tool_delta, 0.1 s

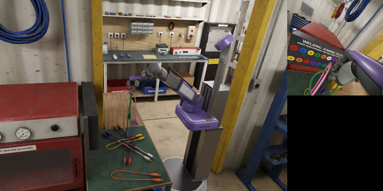R -46 629 1314, -28 96 -8, -95 -26 18, 0, tips 15 40 122, 23 52 120, 6 52 123, -8 28 64, -17 31 57. Base. Camera 1157, 3 45 89, 100 -8 0

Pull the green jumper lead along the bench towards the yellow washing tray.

R443517503502502491500t503519492i498491497m499491495r500500499l501500501 B500500500
